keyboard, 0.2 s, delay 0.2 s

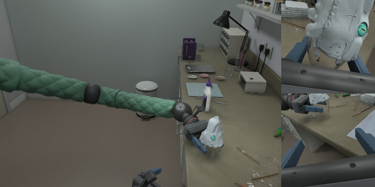R 95 569 557, 73 21 65, 67 0 -74, 110. L 274 578 739, 44 26 -86, -89 0 -46, 75. Camera 650, 0 43 90, 100 0 0

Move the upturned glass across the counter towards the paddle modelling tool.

L> a8 f8 s14 x10
